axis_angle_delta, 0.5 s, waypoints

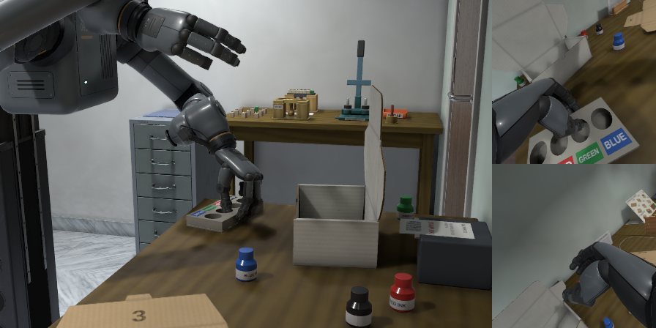R 472 -335 1162, 80 38 -46, 43 -90 1, 40, tips 16 18 124, 26 75 124, 6 75 124, -13 40 67. L 445 -86 825, -8 -17 -98, -92 39 0, 13, tips 17 -29 123, 25 -59 124, 6 -59 124, -13 -40 62. Base. Camera 617 -1229 1192, -13 97 -22, 99 13 -1

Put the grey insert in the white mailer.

right position: 0.0 0.0 0.0; gripper: 4.0; thumb: 0.0 0.0 0.0; index: 0.0 0.0 0.0; middle: 0.0 0.0 0.0; ring: 0.0 0.0 0.0
left position: -0.1 0.1 2.9; rotation: 0.00 0.05 1.00 0.5; gripper: 0.0; thumb: 0.1 -1.2 -0.4; index: -0.1 0.6 -0.2; middle: 0.0 0.7 -0.3; ring: 0.0 -0.1 -0.5
